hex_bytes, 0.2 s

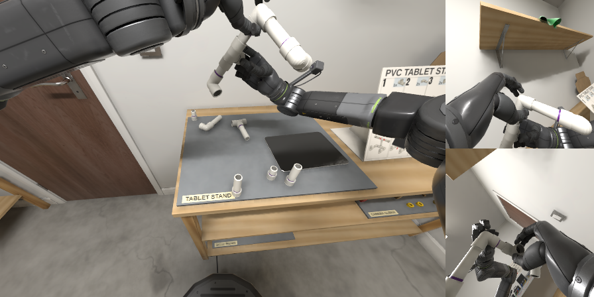R 41 94 394, -69 -40 -61, -47 -39 79, 20, tips 14 29 124, 23 63 125, 6 65 125, -10 42 56, -22 41 51. L 65 16 363, 71 50 50, -16 81 -57, 37, tips 14 -20 124, 24 -72 125, 5 -72 125, -10 -43 56, -22 -41 51. Base. Head 0 35. Camera 409, 0 71 71, 100 0 0

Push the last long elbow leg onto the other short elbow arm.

800800800800800800F368008008008008008008008008008008008008008008008008008008008008005BB8068837F48007B380080D7B38008018098327F3800826800800800800800
